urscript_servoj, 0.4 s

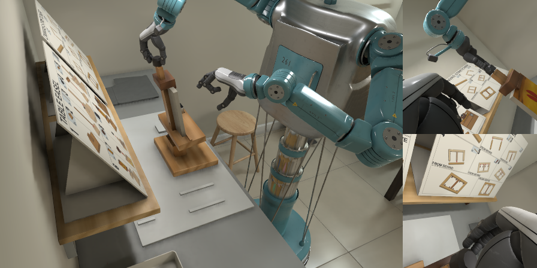R joints 125 21 -128 77 100 -94 106, 524 -247 458, -19 4 -98, 40 -91 -11, 38, tips 15 20 125, 21 73 126, 4 73 125. L joints 58 37 -52 111 72 -40 -3, 478 7 437, 26 -51 -82, -37 73 -58, 48, tips 15 -4 124, 15 -89 125, 6 -44 74. Torso joints 467. Camera 957 651 895, -46 -65 -60, -84 55 5
servoj([2.1899, 0.3666, -2.2394, 1.3464, 1.7495, -1.6353, 1.8526]) # right
rq_move(154) # right
set_thumb([0.015, 0.020, 0.125]) # right
set_index([0.021, 0.073, 0.126]) # right
set_middle([0.004, 0.073, 0.125]) # right
servoj([1.0074, 0.6517, -0.9138, 1.9452, 1.2610, -0.7045, -0.0535]) # left
rq_move(128) # left
set_thumb([0.015, -0.004, 0.124]) # left
set_index([0.015, -0.089, 0.125]) # left
set_middle([0.006, -0.044, 0.074]) # left
set_torso([0.467])

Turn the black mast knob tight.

servoj([2.2155, 0.7081, -2.1107, 1.6473, 1.5984, -1.2357, 1.1364]) # right
rq_move(140) # right
set_thumb([0.015, 0.018, 0.125]) # right
set_index([0.021, 0.075, 0.126]) # right
set_middle([0.004, 0.075, 0.125]) # right
servoj([1.0093, 0.6520, -0.9130, 1.9458, 1.2611, -0.7060, -0.0518]) # left
rq_move(130) # left
set_index([0.016, -0.089, 0.126]) # left
set_middle([0.006, -0.044, 0.075]) # left
